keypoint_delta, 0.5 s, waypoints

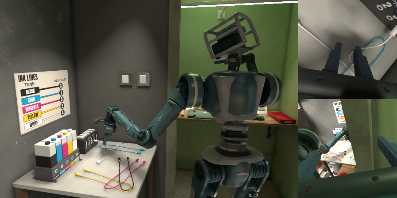R 478 6 1373, -97 14 -21, -21 0 98, 110. L -270 487 1188, -30 95 11, -19 -17 97, 24. Base. Camera 570, 0 18 98, 100 -1 0

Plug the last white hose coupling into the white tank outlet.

R500499500500500500500500500 L509499429478499468526505496
